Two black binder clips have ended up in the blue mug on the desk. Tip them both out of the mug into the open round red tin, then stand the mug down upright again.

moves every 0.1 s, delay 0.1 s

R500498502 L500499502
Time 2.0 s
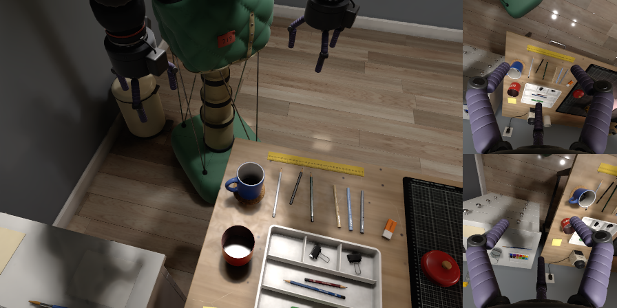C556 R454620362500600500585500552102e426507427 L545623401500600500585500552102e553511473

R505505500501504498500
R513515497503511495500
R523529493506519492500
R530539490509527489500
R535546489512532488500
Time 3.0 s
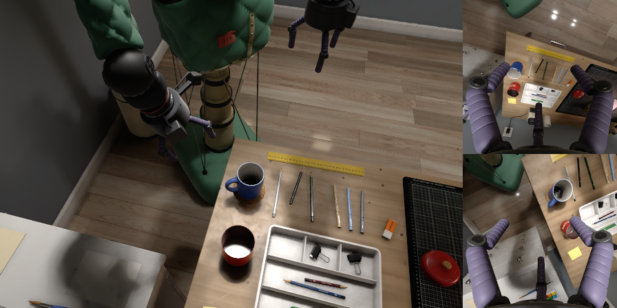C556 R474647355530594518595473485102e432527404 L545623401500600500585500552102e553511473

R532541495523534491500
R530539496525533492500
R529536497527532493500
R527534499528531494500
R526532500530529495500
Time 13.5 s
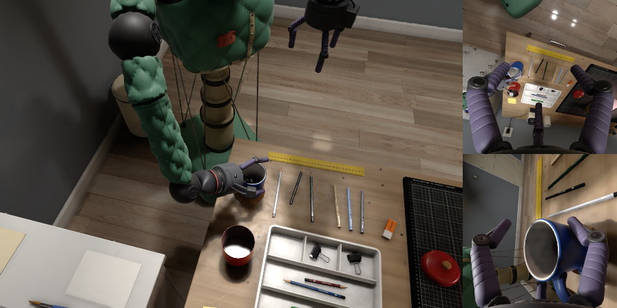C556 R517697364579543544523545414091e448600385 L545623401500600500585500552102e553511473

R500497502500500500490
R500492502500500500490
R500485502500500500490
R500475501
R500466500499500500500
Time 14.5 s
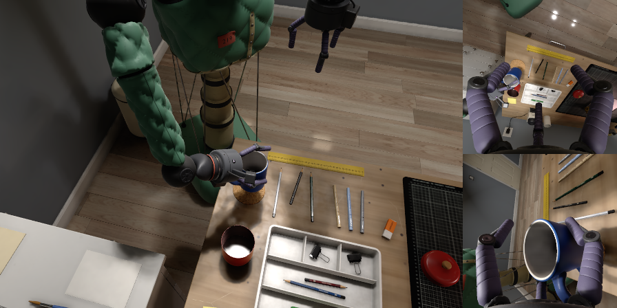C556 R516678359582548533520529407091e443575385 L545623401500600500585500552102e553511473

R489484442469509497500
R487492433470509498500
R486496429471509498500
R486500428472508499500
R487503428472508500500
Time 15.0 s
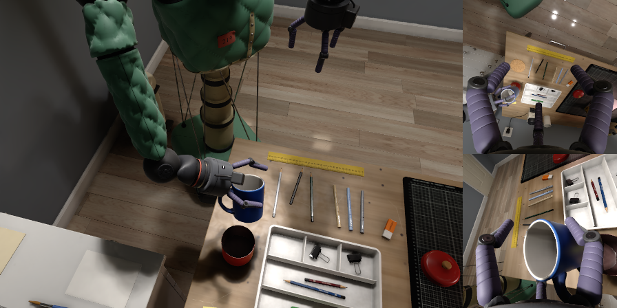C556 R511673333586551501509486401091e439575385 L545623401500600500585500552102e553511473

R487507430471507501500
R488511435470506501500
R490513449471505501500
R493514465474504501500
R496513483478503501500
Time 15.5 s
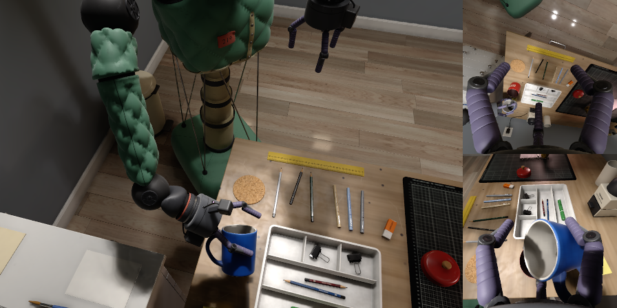C556 R506677307585547475502451413091e440588385 L545623401500600500585500552102e553511473

R498511495482502502500
R499506502
hold
R500498502498500500500
hold
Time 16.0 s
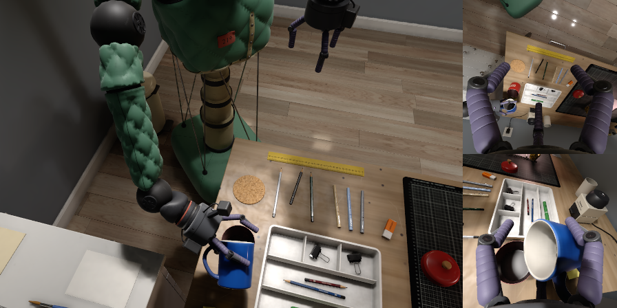C556 R505682302583541463501432426091e441594386 L545623401500600500585500552102e553511473

hold
hold
R500498503494500501500
R500499504488500501500
R501501505483500502500
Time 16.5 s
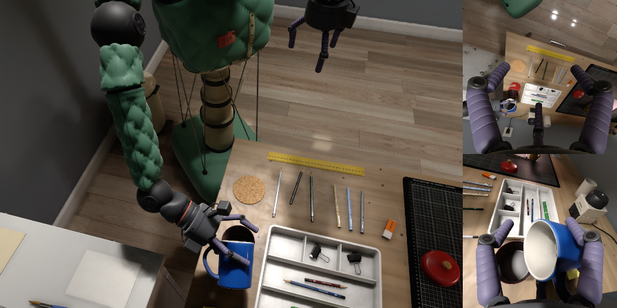C556 R505682303583541462501431428091e441595386 L545623401500600500585500552102e553511473

R501502505480500501500
R501501505478500502500
R501501506477500501500
R501501507477500502500
R501501508477500502500
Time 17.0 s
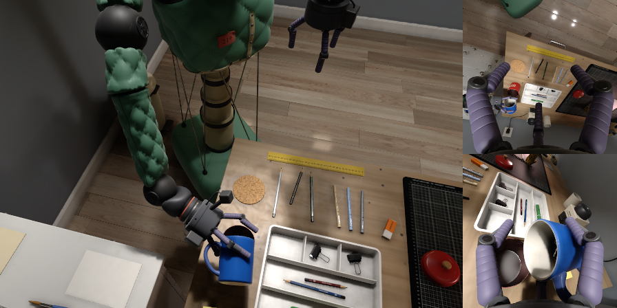C556 R506684304583529451503412453091e441600390 L545623401500600500585500552102e553511473

R501500508477500502500
R500499508477500501500
R501498508478500501500
R501498508479500501500
R501498508480500501500
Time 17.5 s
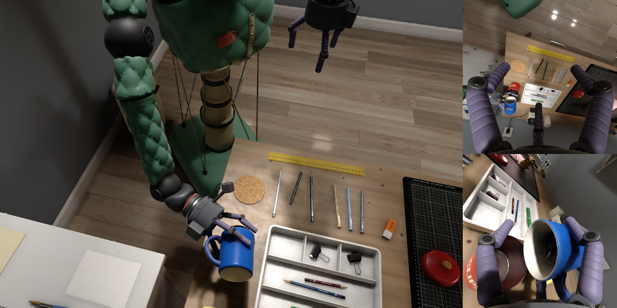C556 R506685307582513444505401484091e442609394 L545623401500600500585500552102e553511473

R501498507482500501500
R501498507485500501500
R500497505488500501500
hold
hold
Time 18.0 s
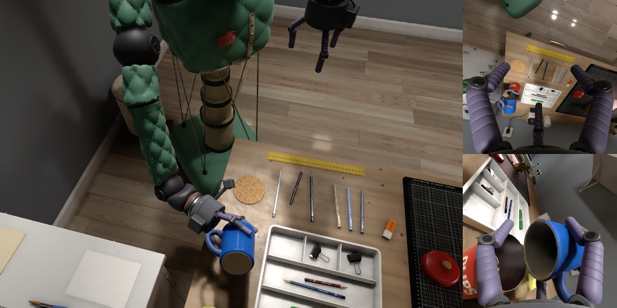C556 R506685309582501443506400507091e443615397 L545623401500600500585500552102e553511473

hold
hold
R501498502499500500500
hold
hold
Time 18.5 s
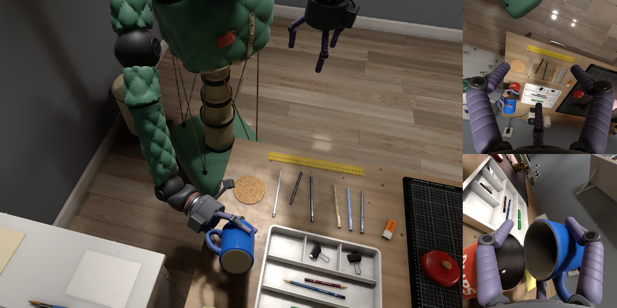C556 R506685309582500443506401508091e443616397 L545623401500600500585500552102e553511473

hold
R500492499506500500500
R500487497514500500500
R500481496523500499500
R501479500529499499500
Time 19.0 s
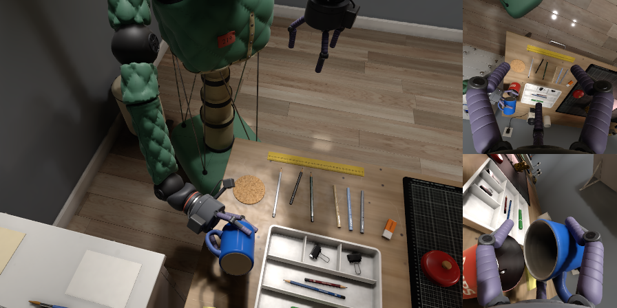C556 R506683308582505443505400499091e443612396 L545623401500600500585500552102e553511473

R502480507532498499500
R503480514534497499500
R504483522534497499500
R505485528535496499500
R506488534535496499500
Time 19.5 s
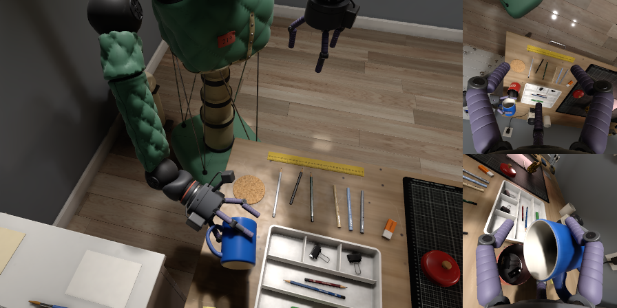C556 R507676312584529454504413451091e440590392 L545623401500600500585500552102e553511473

R507491539535495500500
R507494543535495500500
R508496546535494501500
R509499549535494501500
R509502550535493502500
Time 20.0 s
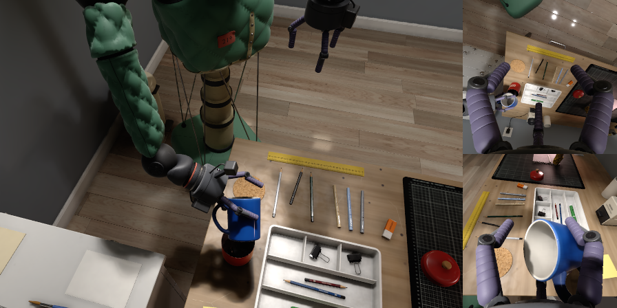C556 R510674331586548484509454412091e438573389 L545623401500600500585500552102e553511473

R509506551535493502500
R509509550535493503500
R509513549535493504500
R508516546534493505500
R507522542534493505500
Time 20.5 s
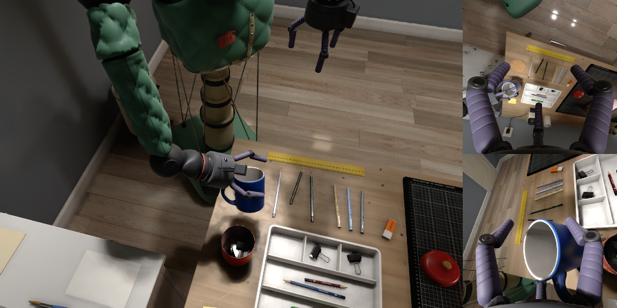C556 R514679351584551519519505402091e441576386 L545623401500600500585500552102e553511473

R505527536534494505500
R504532528529496505500
R502533520523497504500
R501528512513499503500
R500522506
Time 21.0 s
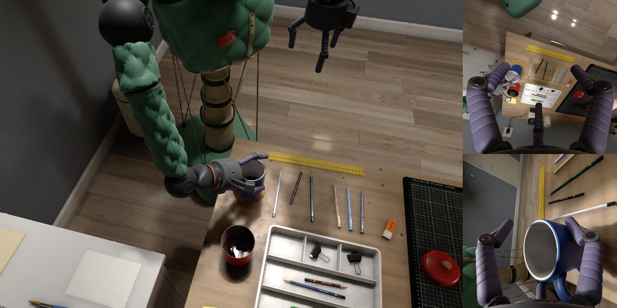C556 R516692362579544544524544413091e447595385 L545623401500600500585500552102e553511473

R501514502
R501509501
R501505501
hold
R500499501
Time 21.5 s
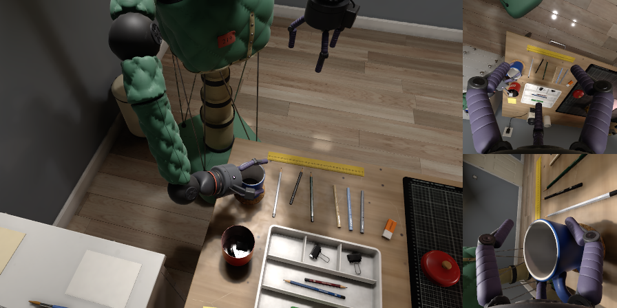C556 R516697363579544544523545414091e448600386 L545623401500600500585500552102e553511473

hold
hold
R500498501
hold
hold
hold
R500498501500500500511
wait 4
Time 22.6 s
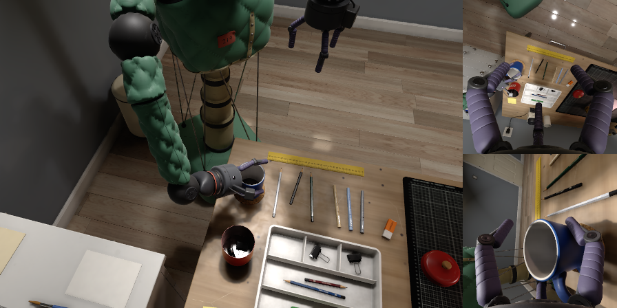C556 R516697363579544544523545414096e448600386 L545623401500600500585500552102e553511473

hold
R498497501
R492494497
R484487493
R475478487
R470469485
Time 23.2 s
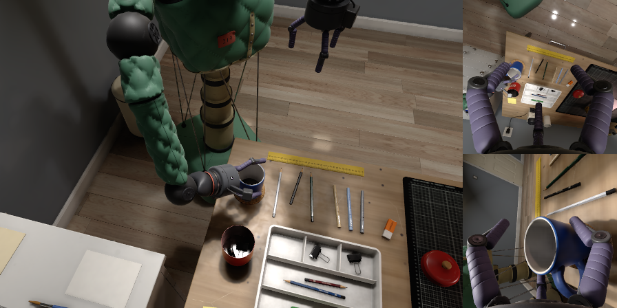C556 R513696361579544544523545414102e446600385 L545623401500600500585500552102e553511473

R469460484
R472455486
R476454488
R481457491
R486462494
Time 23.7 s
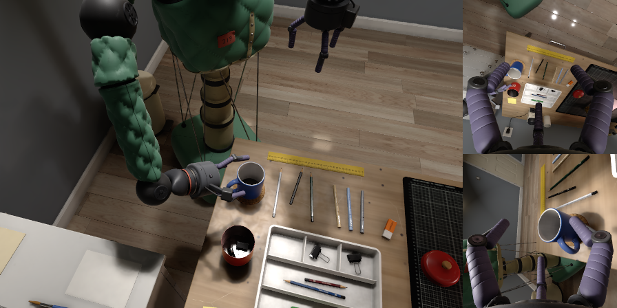C556 R500679354579544543523545413102e437584384 L545623401500600500585500552102e553511473

R491470496
R495482499
hold
hold
hold
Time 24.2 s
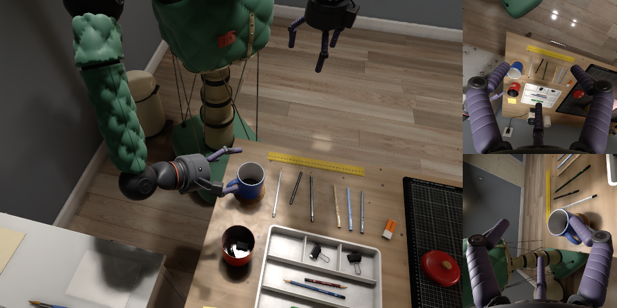C556 R497670352579544544523545414102e435578384 L545623401500600500585500552102e553511473

hold
hold
hold
hold
hold
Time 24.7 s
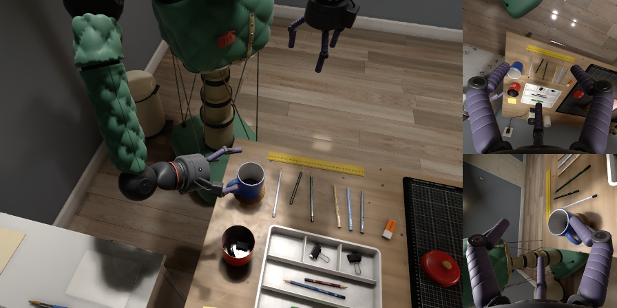C556 R497670352579544544523545414102e435579384 L545623401500600500585500552102e553511473

hold
hold
hold
hold
hold
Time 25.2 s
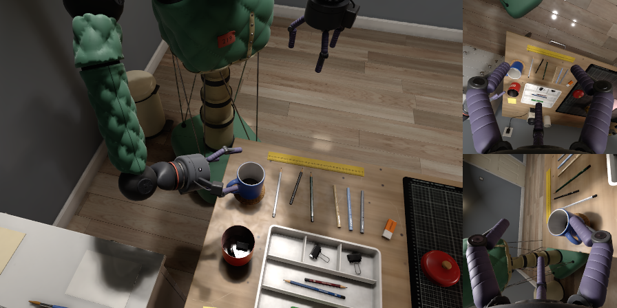C556 R497670352579544544523545414102e435579384 L545623401500600500585500552102e553511473

done
